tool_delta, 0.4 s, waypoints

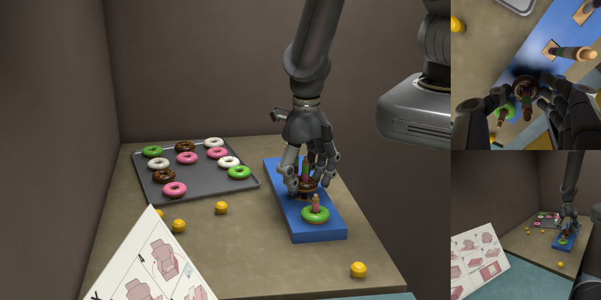R 166 551 1061, 1 100 1, 76 -1 65, 56, tips 0 -40 176, 30 35 177, 0 39 178, -30 36 178. Camera 629, -1 40 91, 100 3 0

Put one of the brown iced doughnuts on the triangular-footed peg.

R499499525501500500494t500503500m500497499r500500500
